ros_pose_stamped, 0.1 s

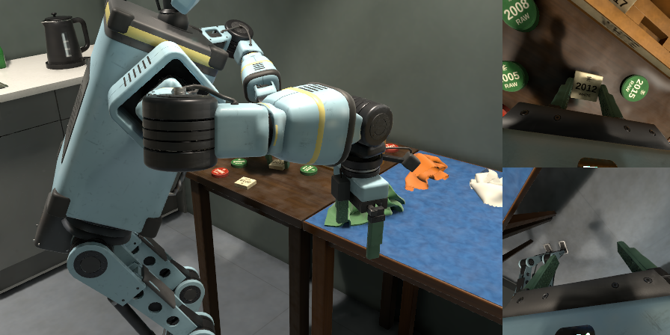R 336 -507 957, 0 0 -100, 0 -100 0, 110. L 417 187 785, 16 20 -97, 76 -65 0, 47. Base. Camera -29 -1198 1442, 23 88 -42, 96 -27 -4
right_pose: {position: {x: 0.3355, y: -0.5069, z: 0.9567}, orientation: {x: 1.000, y: 0.000, z: 0.000, w: 0.000}}
right_gripper: {position: 0.1100}
left_pose: {position: {x: 0.4174, y: 0.1874, z: 0.7852}, orientation: {x: -0.901, y: -0.415, z: -0.117, w: 0.055}}
left_gripper: {position: 0.0469}
base: {forward: 0.0000, left: 0.0000, turn_left: 0.000}

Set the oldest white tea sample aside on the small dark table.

right_pose: {position: {x: 0.3356, y: -0.5069, z: 0.9567}, orientation: {x: 1.000, y: 0.000, z: 0.000, w: 0.000}}
left_pose: {position: {x: 0.4175, y: 0.1875, z: 0.7781}, orientation: {x: -0.901, y: -0.415, z: -0.117, w: 0.055}}
left_gripper: {position: 0.0358}
base: {forward: 0.0000, left: 0.0001, turn_left: 0.000}
